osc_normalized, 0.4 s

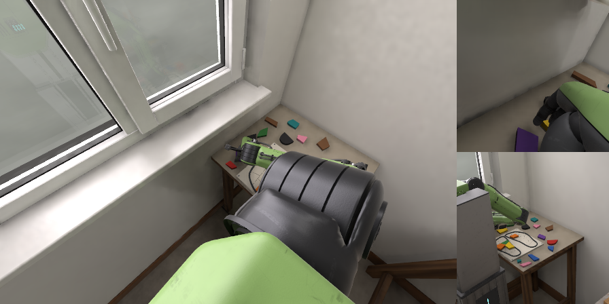R 372 -445 36, 28 9 -95, 35 -94 2, 47, tips 15 4 124, 15 89 125, 7 43 74, -10 40 66. Base. Head -49 56. Camera 97 -54 732, 37 -43 -82, -75 -66 0

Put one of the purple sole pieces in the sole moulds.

[0.008, -0.009, -0.106, 0.019, 0.017, 0.003, 0.02, 0.000, 0.000, 0.000, 0.000, 0.000, 0.000, 0.000, 0.000, 0.000, 0.000, 0.000, 0.000, 0.000, 0.000, 0.000, 0.000, 0.000]
